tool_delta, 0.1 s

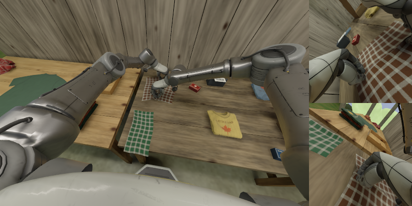R 20 546 487, -1 100 0, -97 -1 22, 0, tips 18 46 132, 22 61 134, 7 62 134, -11 58 131. L 68 544 669, 9 98 18, -98 5 22, 3, tips 17 -41 134, 25 -60 136, 7 -60 135, -11 -60 132. Base. Head 9 52. Camera 561, 0 79 62, 100 0 0

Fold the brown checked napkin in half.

R500500503500500500500t504531482i499480491m499491496r500500500 L500501502500500500501t500500500i501498500m500500499r500501500 B500500500
